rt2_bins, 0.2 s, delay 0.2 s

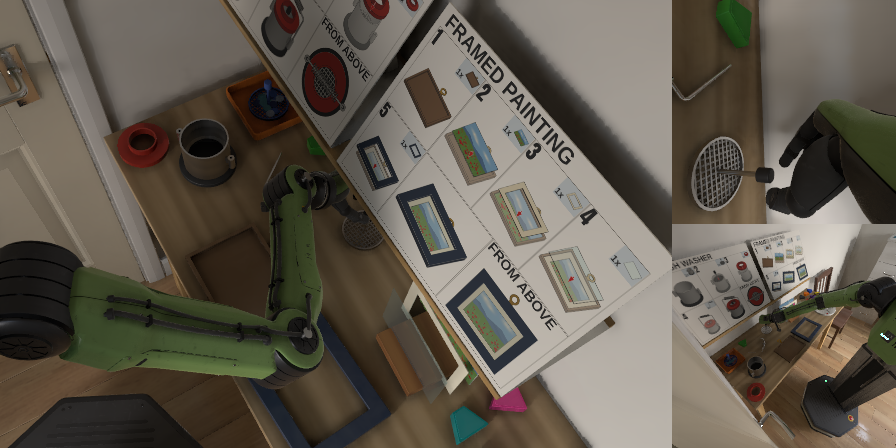R 401 -604 90, -26 -59 -76, 92 -40 0, 15, tips 15 26 124, 15 68 126, 6 43 74, -10 40 66. Base. Camera -236 -430 1257, 46 -9 -88, -7 -100 6

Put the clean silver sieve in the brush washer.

0 128 128 123 128 128 135 216 128 128 128 128 128 128 128 128 128 128 128 128 128 128 128
